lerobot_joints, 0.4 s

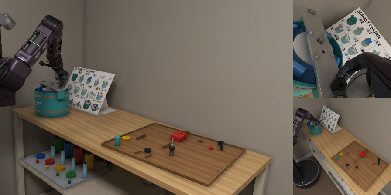R joints 143 -3 -131 110 93 -23 73, 428 135 210, 0 -1 -100, 77 63 -1, 21, tips 11 21 104, 20 53 105, 5 56 105, -9 36 47, -18 35 42. Torso joints 625. Base. Camera -294 -1445 547, 65 72 -22, 75 -66 7
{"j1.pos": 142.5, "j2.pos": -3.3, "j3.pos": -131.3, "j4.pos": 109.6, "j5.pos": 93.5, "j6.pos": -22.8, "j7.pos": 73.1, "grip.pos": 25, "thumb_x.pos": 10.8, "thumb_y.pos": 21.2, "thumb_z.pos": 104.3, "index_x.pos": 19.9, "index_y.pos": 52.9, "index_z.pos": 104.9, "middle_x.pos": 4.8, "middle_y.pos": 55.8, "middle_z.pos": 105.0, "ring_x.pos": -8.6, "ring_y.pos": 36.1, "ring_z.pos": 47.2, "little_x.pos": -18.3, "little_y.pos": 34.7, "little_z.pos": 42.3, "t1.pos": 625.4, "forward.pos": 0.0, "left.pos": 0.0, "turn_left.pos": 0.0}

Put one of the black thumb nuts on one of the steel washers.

{"j1.pos": 134.9, "j2.pos": -10.1, "j3.pos": -118.2, "j4.pos": 101.0, "j5.pos": 95.4, "j6.pos": -65.2, "j7.pos": 114.9, "grip.pos": 7, "thumb_x.pos": 14.8, "thumb_y.pos": 43.2, "thumb_z.pos": 97.3, "index_x.pos": 18.3, "index_y.pos": 43.5, "index_z.pos": 102.3, "middle_x.pos": 4.5, "middle_y.pos": 44.3, "middle_z.pos": 100.8, "ring_x.pos": -8.8, "ring_y.pos": 35.4, "ring_z.pos": 46.8, "little_x.pos": -18.1, "little_y.pos": 34.7, "little_z.pos": 42.2, "t1.pos": 625.7, "forward.pos": 0.0, "left.pos": 0.1, "turn_left.pos": 0.0}
